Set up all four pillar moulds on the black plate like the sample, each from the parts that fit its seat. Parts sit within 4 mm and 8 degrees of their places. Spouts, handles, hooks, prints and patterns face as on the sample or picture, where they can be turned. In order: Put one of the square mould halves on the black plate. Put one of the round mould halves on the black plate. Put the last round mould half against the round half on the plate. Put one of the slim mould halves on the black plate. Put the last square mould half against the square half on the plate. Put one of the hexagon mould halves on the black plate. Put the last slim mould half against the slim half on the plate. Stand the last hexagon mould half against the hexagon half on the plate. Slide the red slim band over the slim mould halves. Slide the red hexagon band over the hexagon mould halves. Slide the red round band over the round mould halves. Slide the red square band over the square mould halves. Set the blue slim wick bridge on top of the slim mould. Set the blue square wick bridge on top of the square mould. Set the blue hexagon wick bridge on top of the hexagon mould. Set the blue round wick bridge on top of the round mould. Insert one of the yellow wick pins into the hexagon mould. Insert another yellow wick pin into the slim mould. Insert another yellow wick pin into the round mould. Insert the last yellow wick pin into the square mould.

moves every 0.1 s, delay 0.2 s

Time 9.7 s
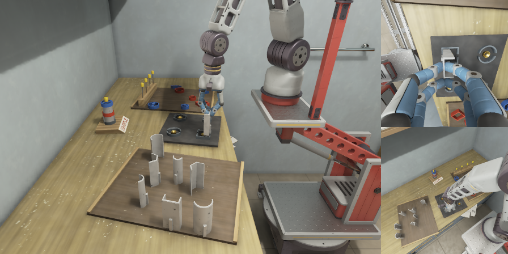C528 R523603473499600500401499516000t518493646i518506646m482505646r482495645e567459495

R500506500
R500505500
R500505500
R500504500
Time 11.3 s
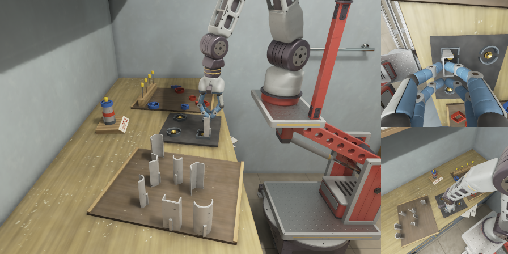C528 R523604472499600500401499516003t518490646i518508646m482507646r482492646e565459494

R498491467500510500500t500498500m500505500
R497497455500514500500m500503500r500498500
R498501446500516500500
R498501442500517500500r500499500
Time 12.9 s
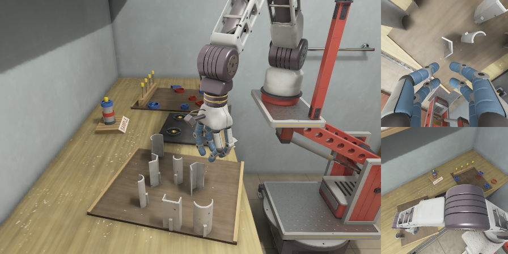C528 R519600395500600501443499582019t518483646i518518646m482517646r482483647e562478455

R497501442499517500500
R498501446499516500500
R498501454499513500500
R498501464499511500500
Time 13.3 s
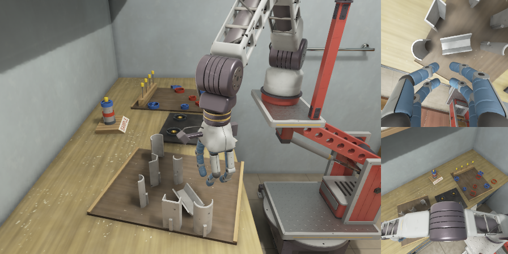C528 R518601371500600500465500594019t518483646i518518646m482517646r482483647e561492442

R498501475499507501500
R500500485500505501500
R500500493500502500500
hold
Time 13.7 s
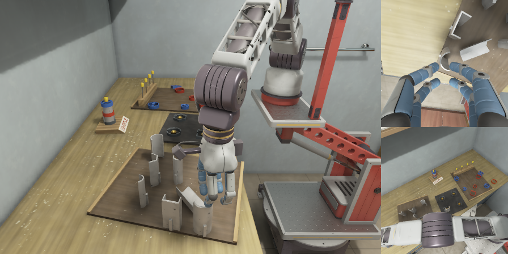C528 R518601355500600500480500598019t518483646i518518646m482517646r482483647e560504433

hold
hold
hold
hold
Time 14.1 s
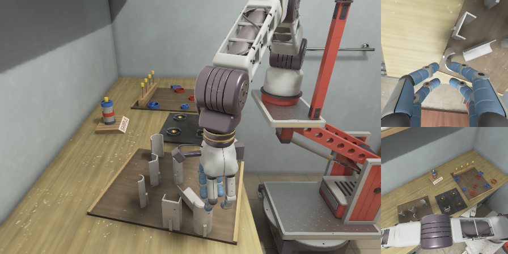C528 R518601354500600500482500598019t518483646i518518646m482517646r482483647e560505432

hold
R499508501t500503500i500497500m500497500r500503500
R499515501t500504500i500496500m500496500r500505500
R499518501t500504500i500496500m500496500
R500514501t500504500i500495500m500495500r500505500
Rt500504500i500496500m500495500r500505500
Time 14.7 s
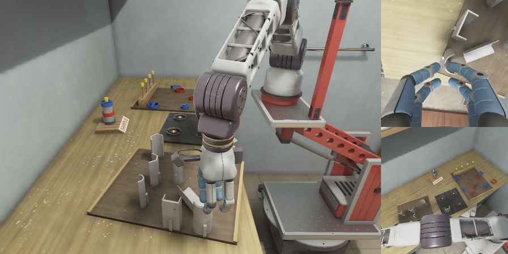C528 R517605354500600500482500598014t518485646i518515646m482515646r482486647e559506432

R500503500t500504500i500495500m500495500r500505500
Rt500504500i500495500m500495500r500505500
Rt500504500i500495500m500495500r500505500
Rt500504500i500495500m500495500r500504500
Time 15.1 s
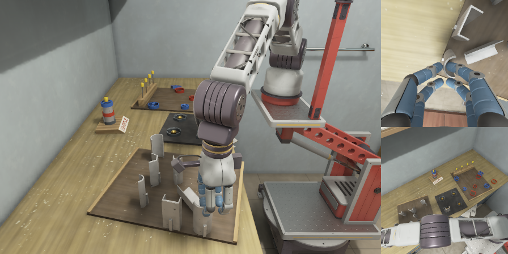C528 R517608354500600500482500598004t518490646i518510646m482510647r482491647e559508431

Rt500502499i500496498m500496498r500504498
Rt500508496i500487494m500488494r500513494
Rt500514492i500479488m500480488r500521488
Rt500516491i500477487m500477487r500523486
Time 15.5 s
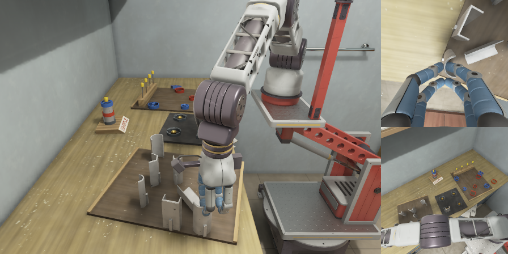C528 R517608354500600500482500598000t518492647i518508647m482507647r482494647e559508431

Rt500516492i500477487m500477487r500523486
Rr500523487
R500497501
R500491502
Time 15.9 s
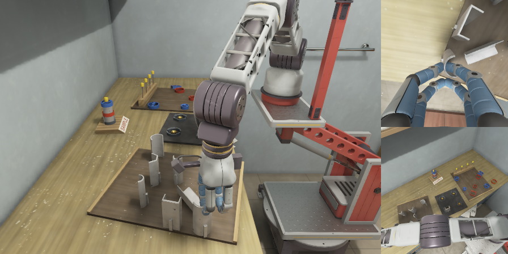C528 R517608354500600500482500598000t518494646i518506646m482506646r482495646e559508431

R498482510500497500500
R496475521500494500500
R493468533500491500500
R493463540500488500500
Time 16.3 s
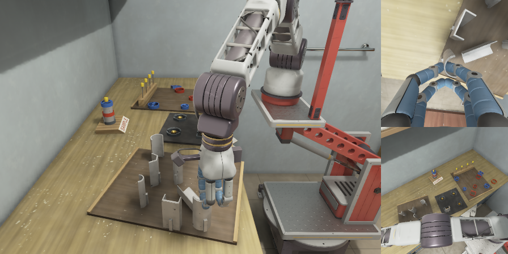C528 R517603357500600500479500598000t518494646i518507646m482506646r482495646e559505433

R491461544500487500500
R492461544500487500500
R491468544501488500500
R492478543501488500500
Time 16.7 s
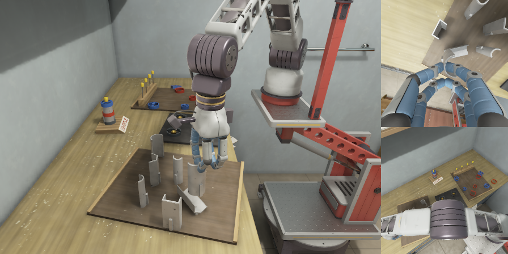C528 R514589373500600499464501593000t518494646i518507646m482506646r482495646e560489445

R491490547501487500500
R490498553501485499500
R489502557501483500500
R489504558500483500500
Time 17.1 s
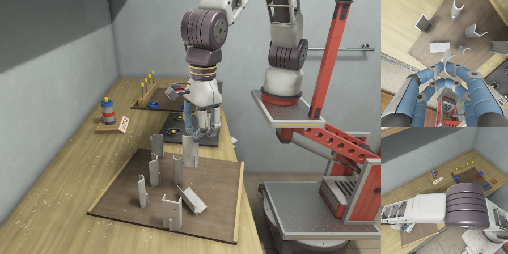C528 R510581391500600499448501585000t518494646i518507646m482506646r482495646e562477458

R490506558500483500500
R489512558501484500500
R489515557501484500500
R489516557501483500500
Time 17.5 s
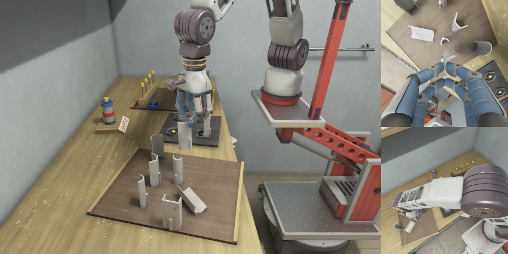C528 R506583415500600499429501571000t518494646i518507646m482506646r482495646e562469470

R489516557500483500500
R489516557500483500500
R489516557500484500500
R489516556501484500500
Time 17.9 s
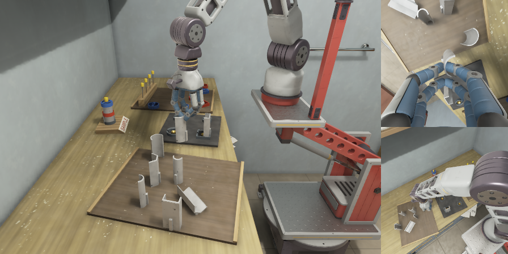C528 R501590438500600499415501552000t518494646i518507646m482506646r482495646e560466480

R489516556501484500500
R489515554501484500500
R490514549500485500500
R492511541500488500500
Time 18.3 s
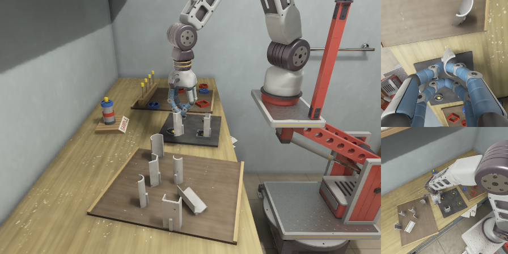C528 R497596460501600500405501532000t518494646i518507646m482506646r482495646e556465489

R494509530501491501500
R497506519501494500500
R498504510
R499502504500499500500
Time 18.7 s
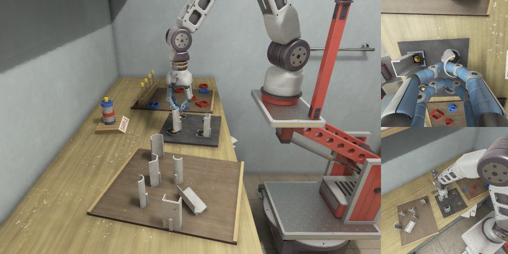C528 R494601476500600500401500517000t518494646i518507646m482506646r482495646e552465496

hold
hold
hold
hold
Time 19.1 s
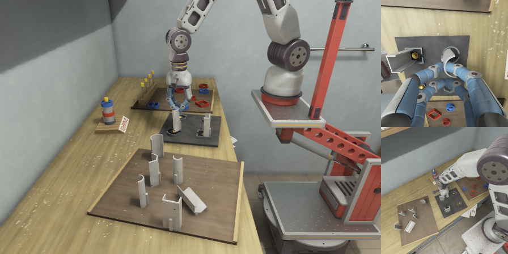C528 R493601477501600500401501515000t518494646i518507646m482506646r482495646e551466497

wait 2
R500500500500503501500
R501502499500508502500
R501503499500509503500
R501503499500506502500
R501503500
